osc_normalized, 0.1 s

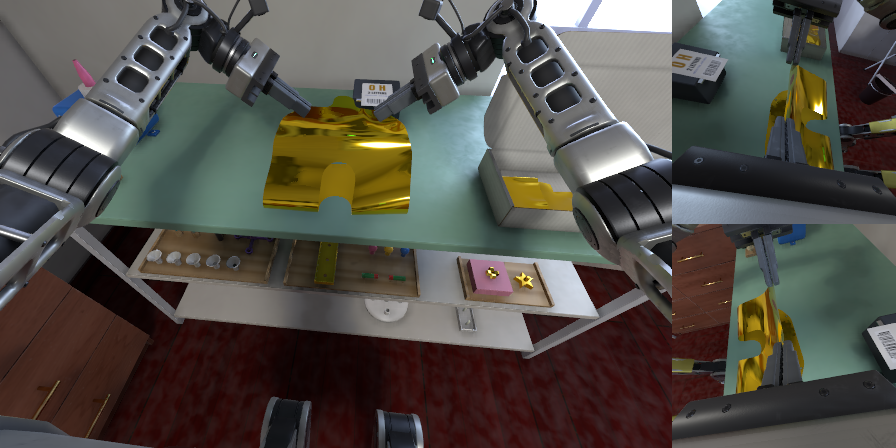R 596 -25 146, 1 77 -64, 100 1 2, 2. L 594 119 147, 2 -79 -62, -100 0 -3, 2. Base. Camera 116 8 405, 63 7 -77, 10 -99 0

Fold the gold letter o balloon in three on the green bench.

[-0.021, 0.001, -0.047, -0.003, -0.107, 0.011, 1.00, -0.028, 0.001, -0.047, -0.001, -0.111, -0.012, 1.00, 0.000, 0.000, 0.000]
